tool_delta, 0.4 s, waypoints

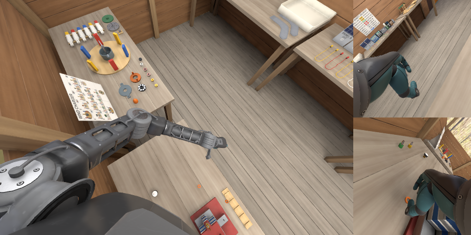R 127 965 -482, 8 99 10, -72 -1 69, 20, tips 16 22 106, 17 70 107, 6 44 74, -10 40 65. L 259 839 99, 0 100 0, -100 0 -8, 18, tips 17 -24 107, 17 -70 108, 6 -43 74, -10 -40 66. Base. Camera 996, 0 94 33, 100 0 0

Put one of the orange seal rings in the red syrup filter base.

R501498506501500500501t501501500i499500501m500500501r500499500 L501501500501500501499t501500501i500500500m500500499r500500499 B500500501
